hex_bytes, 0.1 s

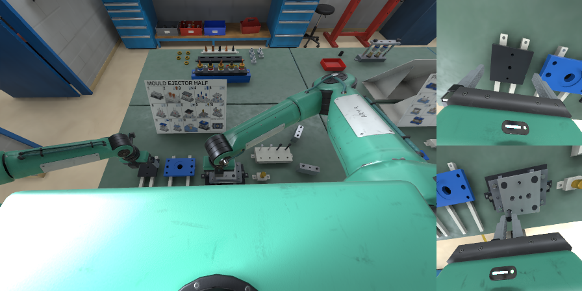R 2 594 198, 0 100 -1, 100 0 2, 12. L -366 690 265, 1 100 0, 100 -1 3, 110. Base. Head -2 61. Camera 751, 0 88 48, 100 0 0

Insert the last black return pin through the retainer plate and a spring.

80180081A800800800FF0800800800800800800000800800800800800
